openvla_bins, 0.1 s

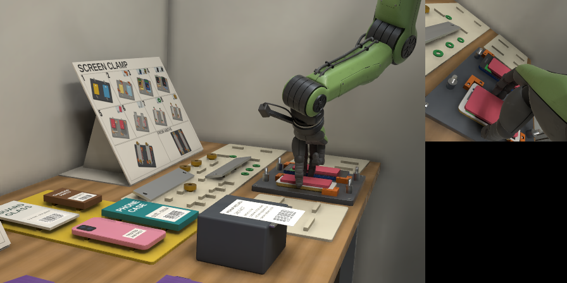R 202 78 1190, -2 97 23, 38 -20 90, 60, tips 15 9 125, 24 84 125, 7 84 125, -10 41 66. Base. Camera 345, 4 -98 -20

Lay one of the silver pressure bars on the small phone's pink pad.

129 127 129 128 128 128 158 128 128 128 128 128 128 128 128 128 128 128 128 128 128 128
